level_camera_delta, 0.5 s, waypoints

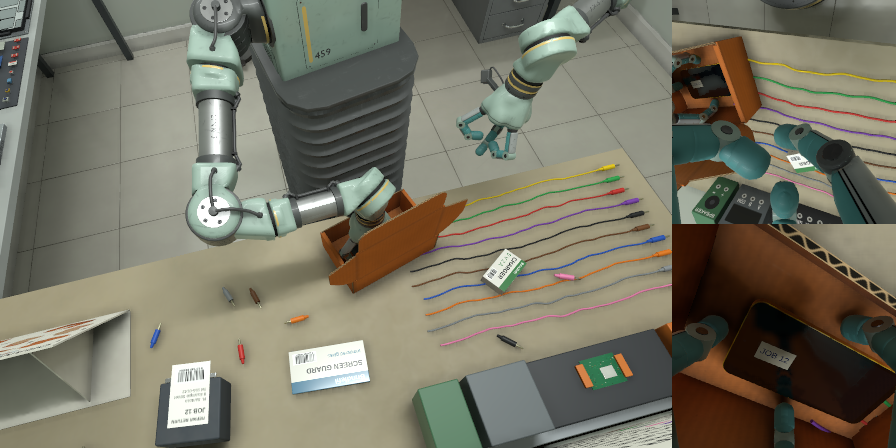R 18 921 450, 0 100 0, 87 0 49, 94, tips 0 -54 147, 47 27 146, -48 28 146. L 253 739 582, -28 95 -15, 63 29 72, 9, tips 0 0 147, 17 -10 108, -17 -9 109. Base. Camera 944, -6 87 49, 100 7 0

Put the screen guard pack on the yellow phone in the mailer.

R496418497500500500499t500500500i500500500m501499500 L500500500500500500500t500500501i499500500m500500500 B500500500
